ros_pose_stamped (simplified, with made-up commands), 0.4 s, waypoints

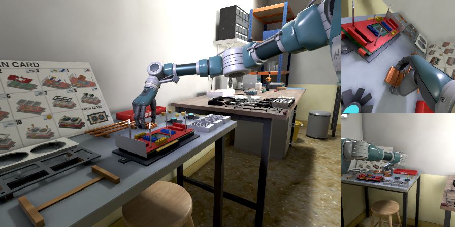R 626 -184 19, 0 0 -100, 2 100 0, 60, tips 15 9 125, 24 84 125, 6 85 125, -10 40 66, -21 39 60. Base. Camera 202 399 213, 47 -86 -22, -88 -47 -3
pose: {position: {x: 0.6263, y: -0.1842, z: 0.0187}, orientation: {x: -0.009, y: -1.000, z: 0.000, w: 0.000}}
gripper: {position: 0.0600}
thumb: {thumb_x: 0.0150, thumb_y: 0.0093, thumb_z: 0.1245}
index: {index_x: 0.0237, index_y: 0.0842, index_z: 0.1254}
middle: {middle_x: 0.0061, middle_y: 0.0846, middle_z: 0.1254}
ring: {ring_x: -0.0097, ring_y: 0.0402, ring_z: 0.0662}
little: {little_x: -0.0212, little_y: 0.0394, little_z: 0.0597}
base: {forward: 0.0000, left: 0.0000, turn_left: 0.000}

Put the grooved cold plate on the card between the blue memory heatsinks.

pose: {position: {x: 0.6262, y: -0.1841, z: 0.0188}, orientation: {x: -0.009, y: -1.000, z: 0.000, w: 0.000}}
gripper: {position: 0.0313}
thumb: {thumb_x: 0.0150, thumb_y: 0.0189, thumb_z: 0.1245}
index: {index_x: 0.0238, index_y: 0.0760, index_z: 0.1245}
middle: {middle_x: 0.0061, middle_y: 0.0773, middle_z: 0.1245}
ring: {ring_x: -0.0097, ring_y: 0.0402, ring_z: 0.0652}
little: {little_x: -0.0212, little_y: 0.0394, little_z: 0.0587}
